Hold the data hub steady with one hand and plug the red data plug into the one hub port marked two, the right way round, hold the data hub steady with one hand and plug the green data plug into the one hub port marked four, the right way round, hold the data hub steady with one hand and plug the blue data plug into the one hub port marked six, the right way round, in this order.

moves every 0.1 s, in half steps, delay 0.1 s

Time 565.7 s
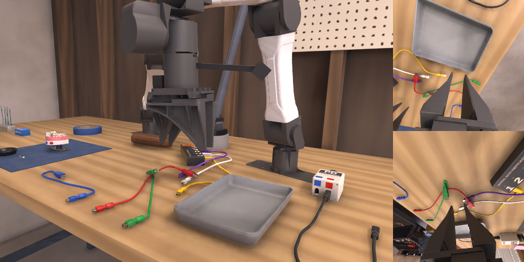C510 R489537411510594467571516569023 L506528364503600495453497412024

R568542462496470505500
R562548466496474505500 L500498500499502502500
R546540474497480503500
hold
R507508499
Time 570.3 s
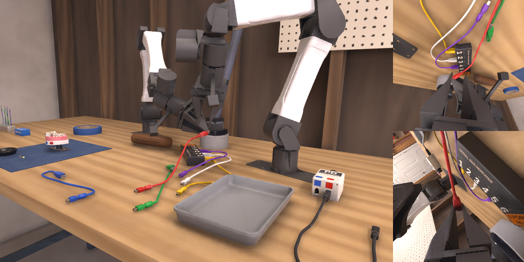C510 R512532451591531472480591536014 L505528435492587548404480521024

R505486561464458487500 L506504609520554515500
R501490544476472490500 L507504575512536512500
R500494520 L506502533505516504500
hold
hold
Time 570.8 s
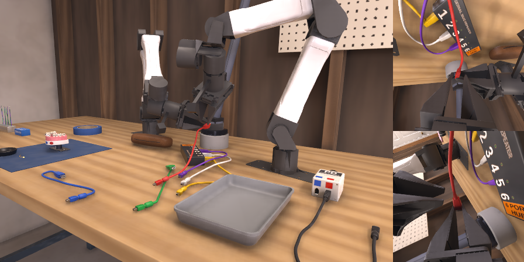C510 R513530460597520489482597514014 L506529452501581558417468545024

L498512506506504496496
L493522512509508493495
L496526516508506492500
L499522517
L505518515503500499500
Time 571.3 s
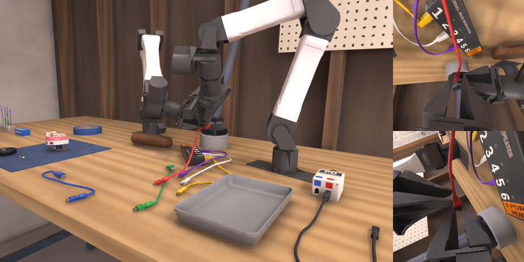C510 R513530460597520489482597514014 L505532454506579561417469547019

L508514517
hold
L505502504
hold
L501500503500500500481
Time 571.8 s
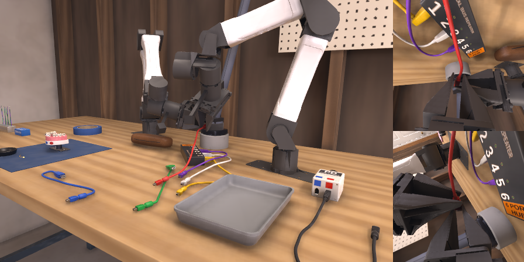C510 R513530460597520489482597514014 L506535456506578562417469547019

L501500503
hold
hold
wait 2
R499500502497498501510
R499500502497498501509
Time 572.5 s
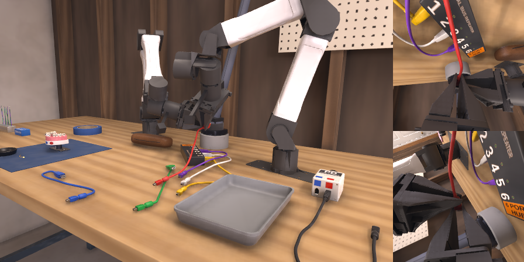C510 R513530460597520489482597514014 L506535457506578562417469547008

hold
hold
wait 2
R490492509504502500504
R480488511513506499500 L502500501500496500500
R470490494533516499500 L500504500502478496500
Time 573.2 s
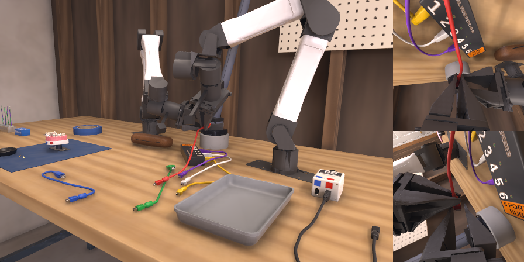C510 R511529461597521488481597516027 L506535457506578562417469547008

R466498473555524499500 L498506499504456491500
R461500458567528500500 L497508501503444488500
R459498452567530500500 L497506501503440488500
R457498452568532498500 L497508501505440489500
R456502455568534498500 L497508501505440489500
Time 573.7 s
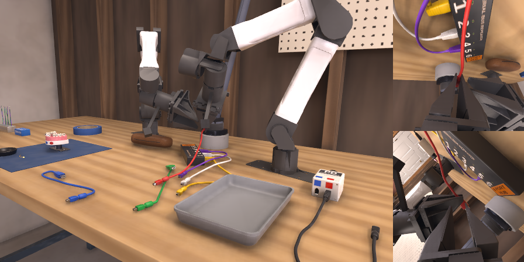C510 R503529455594527481488581557027 L506536457489577563404475515008

R458506461568536498500 L499508502505440489500
R461508464567536496500 L497508501505440489500
R466508468565538495500 L496508500505440489500
R469508470565538495500 L496508500505440489500
R477508473566540493500 L496508500505440489500
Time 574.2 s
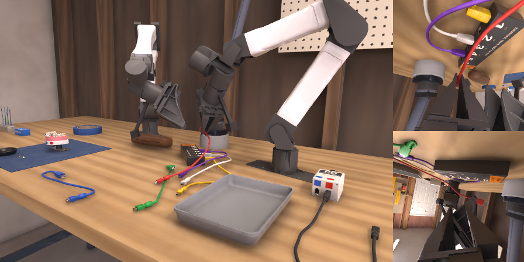C510 R493530445588539472516531594027 L505538457464578552410486459008

R480508474564540492500 L496508498505440489500
R487510479564542492500 L498508499504440491500
R493510482564542492500 L498510499504440491500
R497512481562544492500 L504512495505440489500
R501514481560544491500 L510512487505440489500
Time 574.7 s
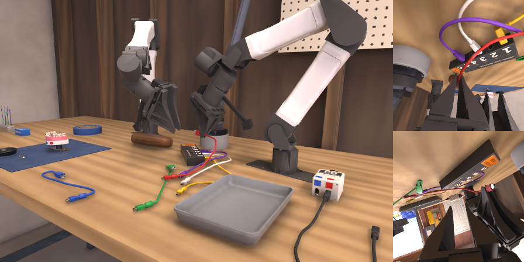C510 R490532441581549468545482587027 L504540456450580534437494422008

R508516482560546491500 L519508475505442489500
R514516482560546491500 L527510466505444489500
R518516484558548492500 L535510458504444491500
R519518482558548492500 L542512453502442490500
R522520479559550490500 L544512451503442488500
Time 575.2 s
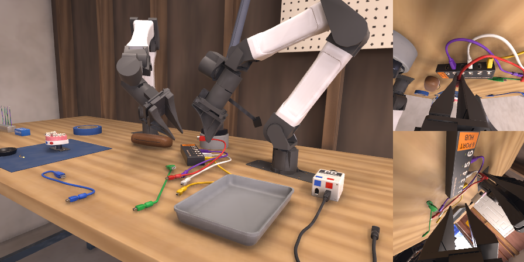C510 R492536437572560466569443544027 L509542450447584511482502402008

R523520477554548490500 L541514454505446489500
R517514485535532495500 L528510469502466494500
hold
L504500495500496500500
R501502498
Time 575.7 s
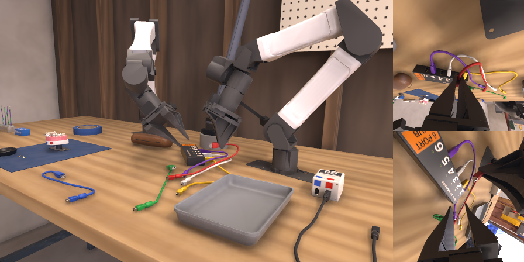C510 R496539433566568467572431500027 L517544441451587495517504401008

hold
R501504498501500498500 L501502498
R501512498
R504520500502498496500
R503530503502498494500
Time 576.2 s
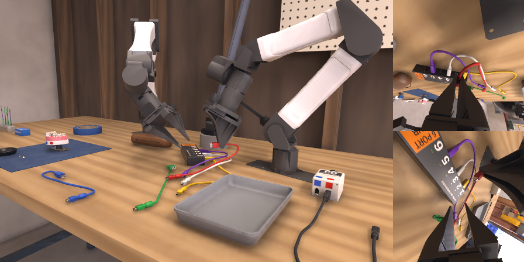C510 R496541433566567467571430500027 L517544441451587495517504402008

R504534506503498493500
R505532504
R506526500
R504522500
R506520502
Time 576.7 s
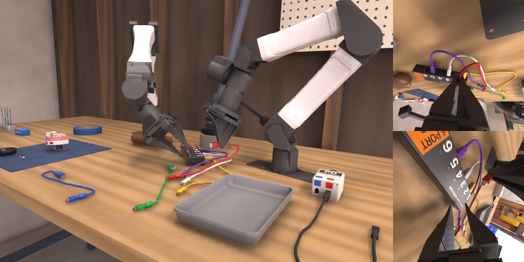C510 R498547433569565468569427500027 L517544441451587495517504402008

R506518502
R503516503 L499504497
R498514504504502502500 L493516497499498497500
R497518507505502504500 L486530496498498495500
R489536517511502511500 L488536497498498499500
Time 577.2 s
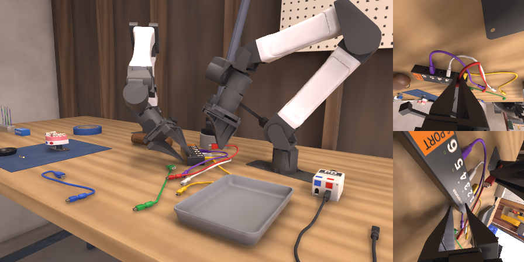C510 R498549433569565468569427500027 L516547441453588494518503402008

R477560529516504518500 L494534500498500504500
R467584547525506528500 L496530498499500508500
R459604561532506533500 L496524498498500510500
R454608563533508536500 L498516499499500508500
R456608564
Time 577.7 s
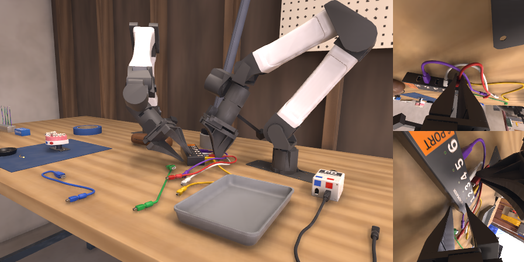C510 R498550433568566468569428499028 L515553441448585493518503402008

hold
hold
L498502499497500507500
R454608563534506534500 L494502498496502514500
L490500498
L486498498
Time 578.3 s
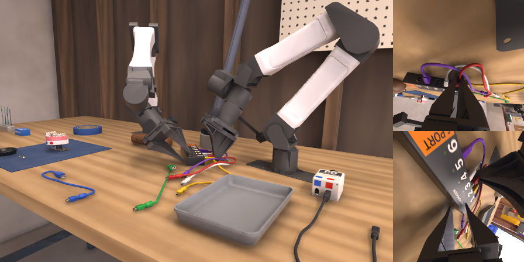C510 R498550433568566468569428499028 L514554441443582493517503402008

R459606565534504534500 L480494500500500504500
R461604566534504532500 L478490501501498507500
R462604564 L477486508504498510500
R462604564535504530500 L477486512
L484490502502498510500
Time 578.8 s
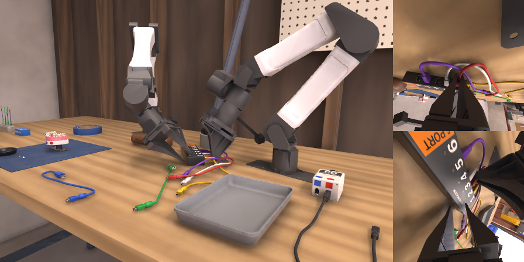C510 R498550434568566468569428499028 L512553441443582493517503401008

L491496492499496508500
L493500497500498506500
R465604563 L491504501500498504500
R466602564534502532500 L489500500500498500500
R468602565535502530500 L483494499501496498500
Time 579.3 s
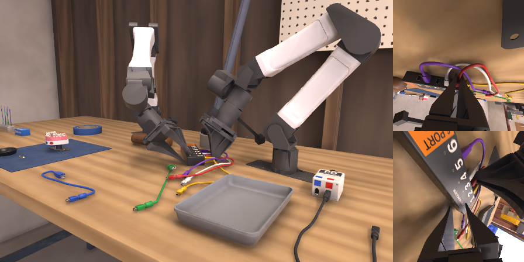C510 R498550434569565468568427499028 L512554441442581493517504401008

R472600566 L471484503502496501500
R476598568534500527500 L458474506505494509500
L457472508
R476598568 L457474508
L457474508
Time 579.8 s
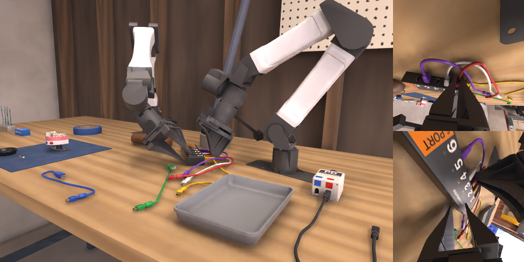C510 R498550434569565469568427499028 L512553440448585493517502402008

hold
R478598569534500527497 L455472509504494521500
R482596573536498524500 L444464509506490526500
R489596578538496523497 L429454509508486534500
R495592583539494521500 L413446511509484541500
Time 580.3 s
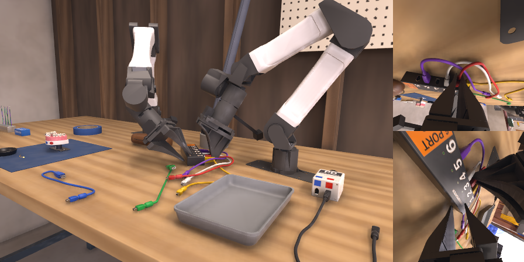C510 R499550434570565469568426499024 L512553440448585493519503402008

R503588586540492519497 L398436511508482547500
R512584594540488513500 L379422510507486555500
R523580601542486509500 L362408509504490562500
R529578606544484508500 L354398512509484571500
R534576610545482506500 L348390516514474580500
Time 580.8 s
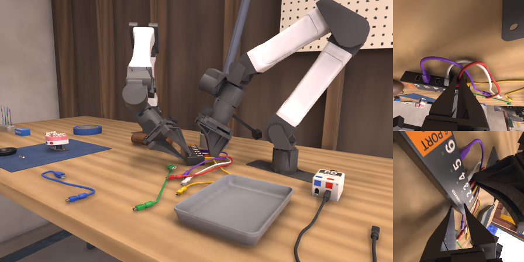C510 R499549434571564469567426499023 L511553440449586492517501402008

R539572614546480504500 L341382517516468589500
R543570618549478503500 L333372516518466597500
R546574628552476500500 L320354515515472598500
R548578638556476500500 L304336513514476601500
R550578638556476500500 L297332514518472601500
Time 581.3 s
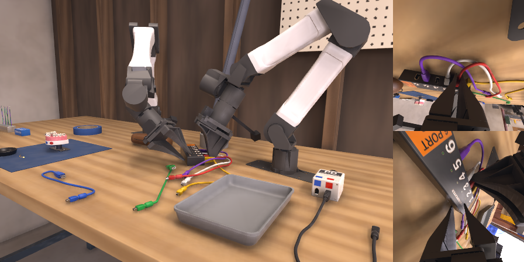C510 R500549434571564470567426499023 L509553439446584490519501402008

L293332517524464602500
L295336518521464604500
R546578637556476502500 L302344516516470607500
R539578623550480504500 L327366514514474595500
R528580608546484509511 L357394514512478579500
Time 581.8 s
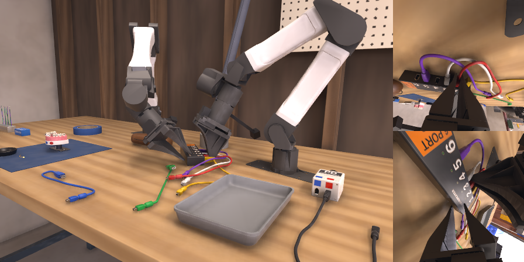C510 R500549434571564470567426500023 L509553439449586491519501402008

R515586598542490513500 L384420512510482565500
R498590586540494519500 L415448510507488546500
R480592572536500524500 L446468505503492529500
R464598561532504531500 L477488503500496515500
R448604552530510537500 L509504499498500499500
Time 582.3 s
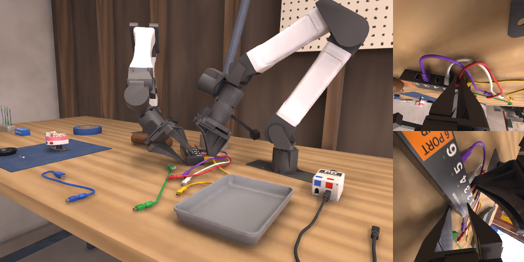C510 R499550434569565470568427499034 L510553440448585493519503402008

R436610544529512540500 L532516496495502487500
R440608549 L521512496495502491500
R451604553531508535500 L504504495496500498500
R453604554 L502502496496500498500
hold
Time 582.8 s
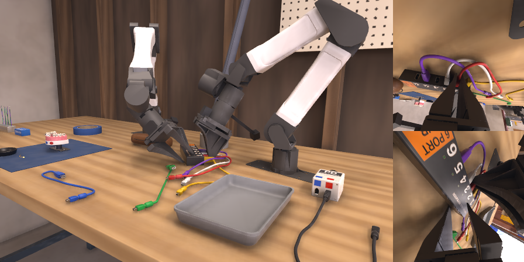C510 R498551434569566469569427499034 L510553441448585493519503402008

hold
L500500500500500500500
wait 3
R468578539522506525506 L500500500500500500510
R481550525515502517500 L500500500500500500507
R486528513509502510500 L503496499
R489506506504502506500 L505488498
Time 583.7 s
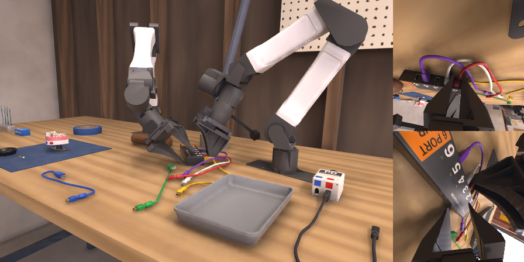C510 R499550434570564469568426500040 L510553441448585492519502402015

R487484501502500505500 L506468500
R482466497501500507497 L504448506500502500500
R480456485496496514500 L500438515500516500500
R483458473491488520497 L500442522496532498505
R483472463489480532500 L497448527495548496500
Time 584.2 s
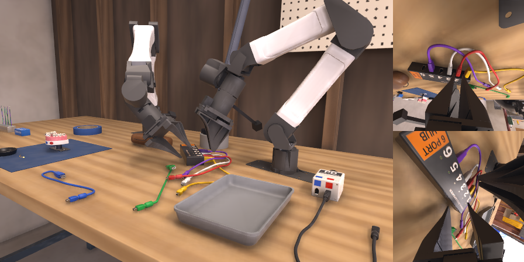C510 R496544433567568471571430501034 L511544442448585496512502401015

R486488457490472544497 L495452533494558493508
R489508459492468551500 L496454535494564493500
R490518461493466552497 L499456532494564493500
R490524461492466551500 L511456520494564493500
R491526459492466551497 L523458507494564493500
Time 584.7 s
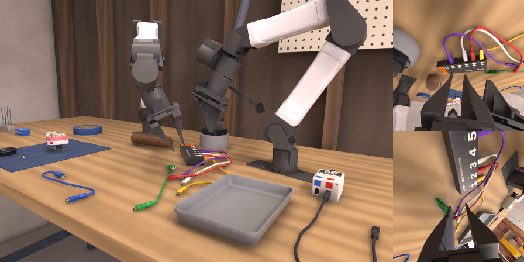C510 R493543423544587478589462526028 L510532450455588516462498407023

R493528460492466551500 L535458493494564493500
R495528461491468548500 L542458483494564493500
R498520475495478533500 L545456482494564493500
L543458486494562493500
L528472490497540497500
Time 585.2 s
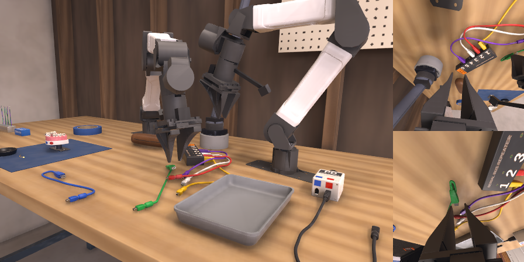C510 R491548415516596479588496548025 L519523448472591530422497437023

R502502501500500500497 L513488495
R500502500500500500497
L500498500500500500500
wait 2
R498502499503498493500
R496504500504498484500
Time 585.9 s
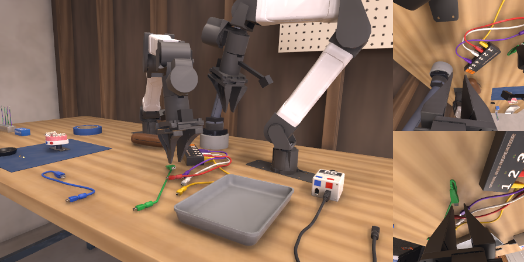C510 R492548414516597479587496549022 L522520447480592533412498452023

R494504500506498481500
R491504501508500482500
R492506499507498479500
R494510498507498479500
R497516501
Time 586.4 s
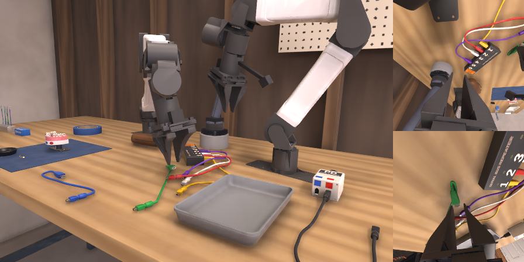C510 R490549414532593484584479550022 L522520447480592533412498452023

R499518502502500494500
R498522504
R502520505
hold
hold
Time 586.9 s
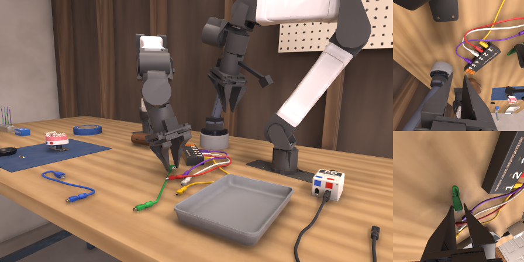C510 R490553415536592486583475550022 L522520447480592533412498452023

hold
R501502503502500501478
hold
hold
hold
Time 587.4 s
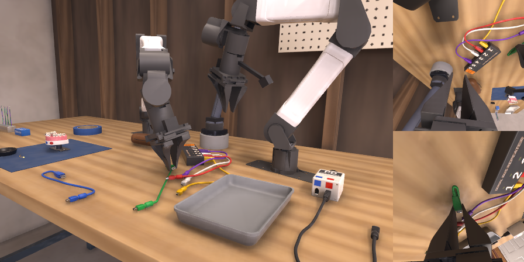C510 R490553415536592486583475549014 L522520447480592533412498452023

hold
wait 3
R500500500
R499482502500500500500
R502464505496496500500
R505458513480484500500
